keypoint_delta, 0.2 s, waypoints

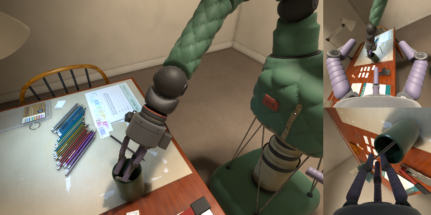R -105 432 275, -48 73 -48, 35 66 66, 19. L 239 233 201, -65 7 76, 76 10 64, 102. Camera 552, -2 64 77, 100 3 0

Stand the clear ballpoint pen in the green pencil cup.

R500500500497493493503507508 L500500500499500500499500500
